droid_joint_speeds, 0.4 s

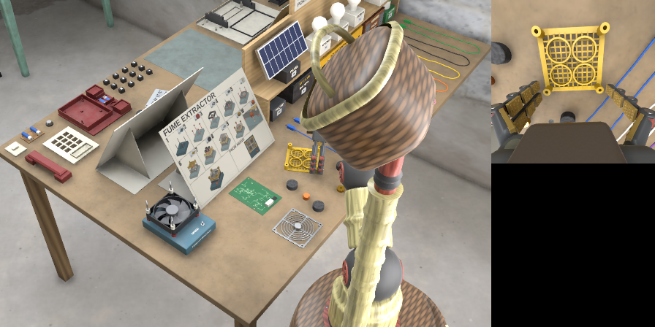R joints 49 57 22 50 0 50 -79, 534 -577 814, 0 0 -100, 50 -87 0, 132. Torso joints 278. Base. Camera -252 783 2323, 45 -55 -70, -77 -63 0

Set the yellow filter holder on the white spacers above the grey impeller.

[0.00, 0.00, 0.00, 0.00, 0.00, 0.00, 0.00, 0.20, 0.000, 0.000, 0.000, 0.000]
